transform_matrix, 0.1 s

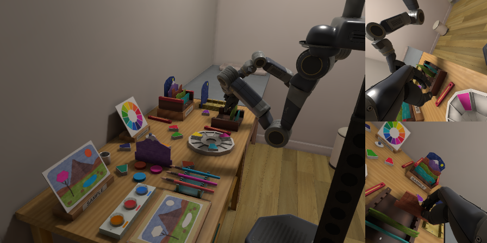R 525 -102 157, 9 -4 -100, 96 25 8, 0, tips 15 40 125, 24 53 126, 6 55 125, -10 42 56, -22 42 51. L 431 101 153, 36 -11 -93, 13 99 -7, 13, tips 15 -33 125, 24 -60 125, 6 -61 126, -10 -40 66, -21 -39 59. Base. Camera -83 1232 621, 51 -76 -41, -82 -58 4
right matrix: -0.247 0.965 0.088 0.525 0.967 0.251 -0.039 -0.102 -0.060 0.075 -0.995 0.157; gripper: 0.000; thumb: 0.015 0.040 0.125; index: 0.024 0.053 0.126; middle: 0.006 0.055 0.125; ring: -0.010 0.042 0.056; little: -0.022 0.042 0.051
left matrix: -0.926 0.125 0.357 0.431 0.090 0.989 -0.114 0.101 -0.367 -0.073 -0.927 0.153; gripper: 0.013; thumb: 0.015 -0.033 0.125; index: 0.024 -0.060 0.125; middle: 0.006 -0.061 0.126; ring: -0.010 -0.040 0.066; little: -0.021 -0.039 0.059
base: 0.000 0.000 0.000

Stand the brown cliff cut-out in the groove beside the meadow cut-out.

right matrix: -0.247 0.965 0.086 0.501 0.966 0.252 -0.052 -0.069 -0.072 0.071 -0.995 0.152; thumb: 0.016 0.053 0.120; index: 0.022 0.047 0.123; middle: 0.005 0.050 0.122; ring: -0.010 0.043 0.056
left gripper: 0.014; middle: 0.006 -0.062 0.126
